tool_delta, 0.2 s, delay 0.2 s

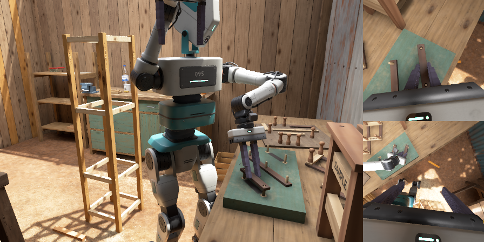R 1 -29 833, 0 100 0, -87 0 -50, 128. L 253 427 813, 12 91 -40, -96 0 -29, 25. Base. Camera 515, 0 27 96, 100 1 0

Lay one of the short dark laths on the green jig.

L490500522500500500475 B500500500
